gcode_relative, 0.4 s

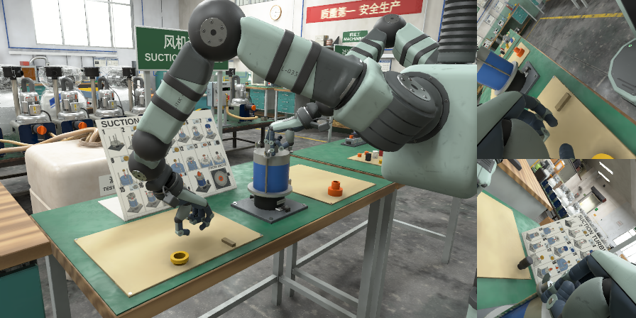R 460 45 183, 23 18 -96, 73 62 30, 0, tips 18 37 67, 15 37 103, 5 37 62, -8 34 56. L 414 352 57, 0 0 -100, 4 100 0, 15, tips 14 -20 90, 14 -59 92, 6 -37 63, -8 -34 55. Base. Camera -164 769 416, 70 -67 -26, -69 -73 1

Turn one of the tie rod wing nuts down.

T1 G91 G1 X3.0 Y20.7 Z0.5
T1 M100 (index) -0.7 1.1 0.0
T2 G91 G1 X0.3 Y-0.6 Z0.1 A0.0 B0.0 C0.0 S15.7
